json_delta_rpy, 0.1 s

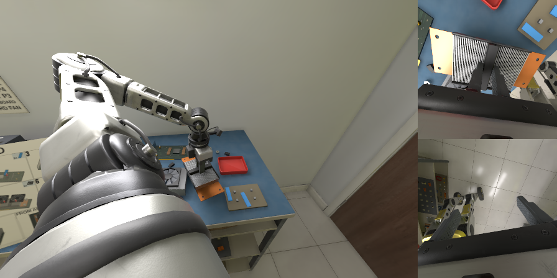R 280 -356 1143, 0 0 -100, 0 -100 0, 110. L 263 409 956, -1 1 -100, -12 -99 -1, 18. Base. Head 57 36. Camera 88 74 1362, 44 68 -58, 84 -54 0

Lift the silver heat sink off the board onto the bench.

{"left": {"position": {"x": 0.4, "y": -9.1, "z": -15.3}, "rotation": {"roll": 0.0, "pitch": 0.1, "yaw": -5.9}, "grip": 0.00}}
